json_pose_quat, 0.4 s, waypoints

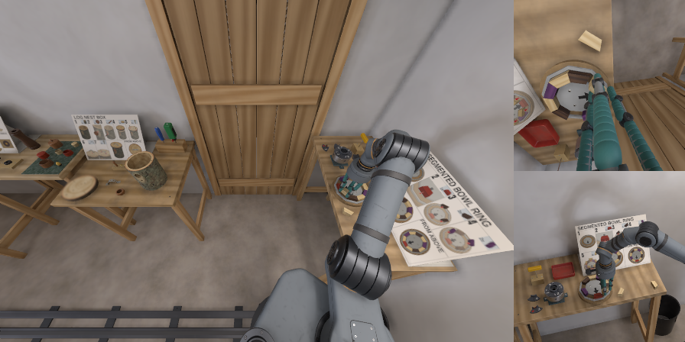R 645 108 72, 1 0 -100, -94 34 -1, 32. Base. Camera 3 212 821, 52 35 -78, 57 -82 0
{"arm": {"position": [0.645, 0.108, 0.072], "rotation": [0.003, -0.576, 0.817, -0.001], "gripper": 0.032}, "base": [0.000, 0.000, 0.000]}

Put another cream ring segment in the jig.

{"arm": {"position": [0.645, 0.106, 0.072], "gripper": 0.023}}
